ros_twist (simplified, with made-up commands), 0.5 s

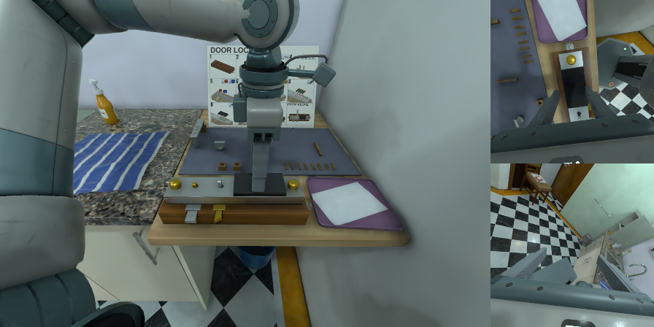R -145 -3 443, -37 78 -51, 60 61 52, 128. L 410 120 92, 0 1 -100, -93 -38 0, 66. Base. Head 22 39. Camera 132 33 350, 72 30 -63, 38 -92 0

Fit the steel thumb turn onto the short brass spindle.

right_twist: {linear: {x: 0.000, y: 0.001, z: 0.000}, angular: {x: 0.00, y: 0.00, z: 0.00}}
right_gripper: {position: 0.128}
left_twist: {linear: {x: 0.158, y: 0.182, z: 0.001}, angular: {x: 0.00, y: 0.00, z: 0.00}}
left_gripper: {position: 0.020}
cmd_vel: {linear: {x: 0.000, y: 0.000}, angular: {z: 0.000}}
head: {pan: 0.00, tilt: 0.00}
